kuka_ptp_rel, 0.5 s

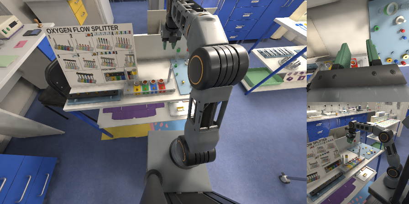R joints -8 20 72 -1 75 2, 578 72 168, 22 2 -97, 10 -99 0, 38. Torso joints 302. Base. Camera 8 166 495, 52 -1 -86, -1 -100 0

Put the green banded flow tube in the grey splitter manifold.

PTP_REL {A1 7.89, A2 14.72, A3 -18.84, A4 1.69, A5 6.65, A6 -7.90}
